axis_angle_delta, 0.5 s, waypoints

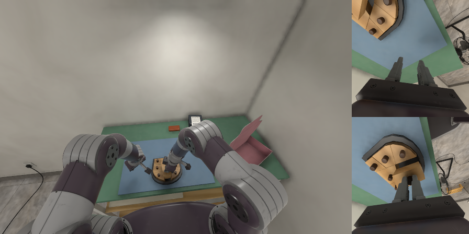R 368 8 117, 8 29 -96, -97 25 0, 14. L 390 185 158, 25 21 -95, -62 78 1, 40. Base. Camera 24 -8 873, 72 -8 -69, -11 -99 0

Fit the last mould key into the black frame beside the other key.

right position: 0.0 0.0 -0.9; rotation: -0.25 -0.59 0.77 0.1; gripper: 0.0
left position: 0.0 0.0 0.0
base: 0.0 0.0 0.0
